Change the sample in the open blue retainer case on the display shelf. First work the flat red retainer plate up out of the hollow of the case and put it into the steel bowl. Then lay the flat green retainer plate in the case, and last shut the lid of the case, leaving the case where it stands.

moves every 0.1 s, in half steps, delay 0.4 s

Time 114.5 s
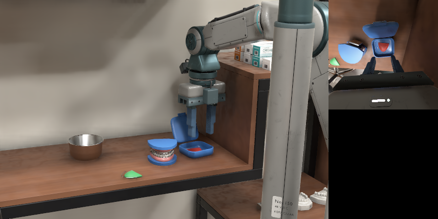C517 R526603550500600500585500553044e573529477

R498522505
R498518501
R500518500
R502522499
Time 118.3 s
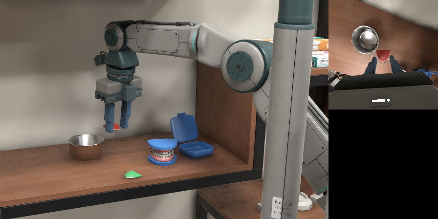C517 R471600547491599508568500574038e546548485

R490502499
hold
hold
R498516505
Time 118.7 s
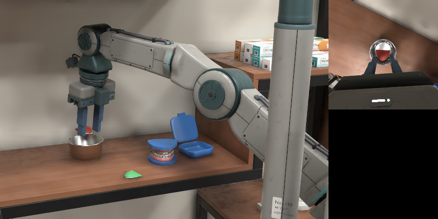C517 R456602544488599510563500578038e533562487

R496532509
R498538508500502500500
R498530505
R499526503
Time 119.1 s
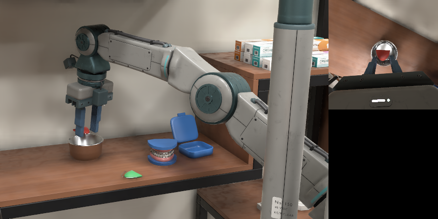C517 R456602544488599509562500578038e531564487

R499526503
R500516500
R500506500500500500510
R500498500500500500508
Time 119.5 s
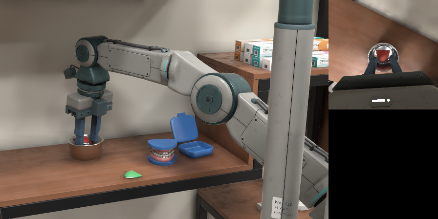C517 R455609546488599510563500578038e532564488

hold
hold
hold
hold
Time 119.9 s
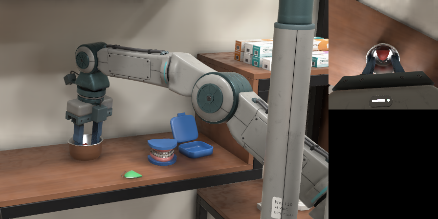C517 R455612546488599510563500578047e532564488

R502476499
R504454495500500500503
R513448486499502498500
R524456473496504497504
R543472454495510496500
R561490435493514492506
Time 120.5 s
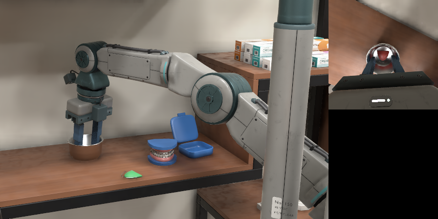C517 R455611546488599510563500578046e532565488

R568502424491516491500
R572506423491516491500
R570514424492514493500
R567526425492512493500
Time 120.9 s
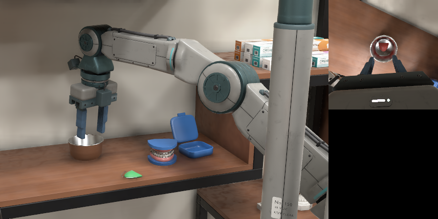C517 R460602541490599508566500575053e536555484

R556532440493510492500
R542530455495508496500
R522520474496504497500
R509506491
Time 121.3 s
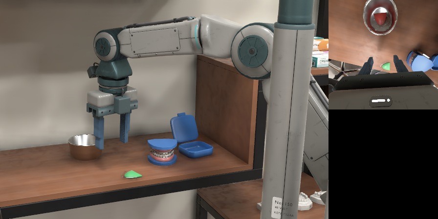C517 R475603524496600503574501567059e550537474

hold
hold
R502518504500498500500
R506536506
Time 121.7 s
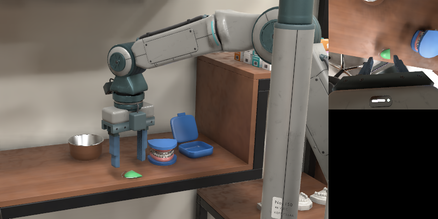C517 R484609514499600500578500563059e556531468

R506540506500498500500
R502530504
R500518500
hold
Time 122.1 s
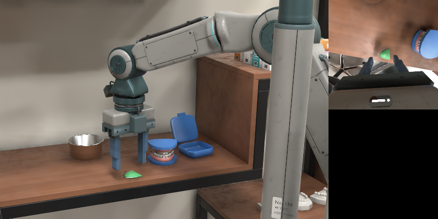C517 R484612515500600500577500564059e556532468

hold
R500498500500500500460
R500498500500500500460
R500500500500500500460
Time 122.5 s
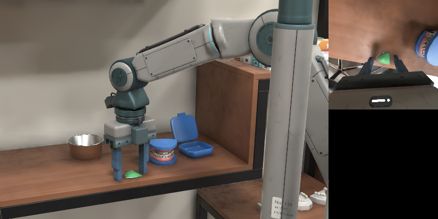C517 R485617515500600500577500564059e555533470

R500500500500500500490
R500500500500500500490
R500500500500500500490
hold
